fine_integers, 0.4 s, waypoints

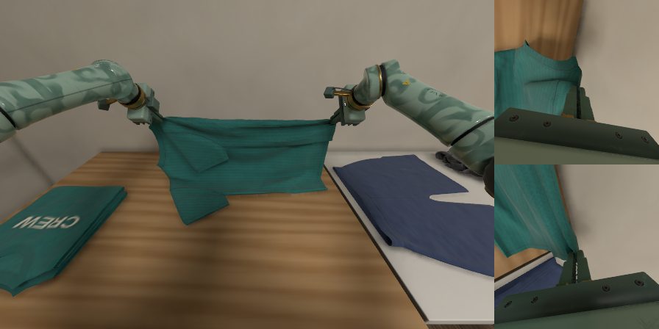R 795 -313 268, 72 1 -70, 70 -1 72, 4. L 794 316 273, 72 -1 -69, 69 1 72, 4. Base. Head 0 34. Camera 205 0 476, 83 0 -56, 0 -100 0
79490,-31309,26846,17554,17509,7507,422,79353,31579,27313,17411,17437,7289,366,0,0,0,4,5989

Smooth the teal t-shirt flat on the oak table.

79596,-31331,26764,17558,17507,7495,536,79458,31602,27245,17408,17442,7296,0,2583,-1,17,14,5999
